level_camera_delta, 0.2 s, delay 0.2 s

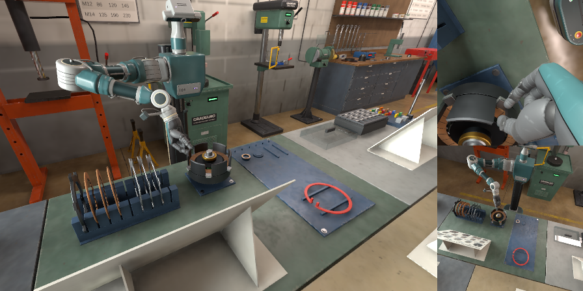R -108 426 723, 77 40 -50, -31 91 27, 4, tips 16 34 124, 16 61 125, 7 45 63, -11 43 56, -22 42 51. Base. Camera 524, 1 49 87, 100 -2 0

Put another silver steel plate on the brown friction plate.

R491500506500500500499t500501500i500500500m500500504r501497504l501498503 B500500500
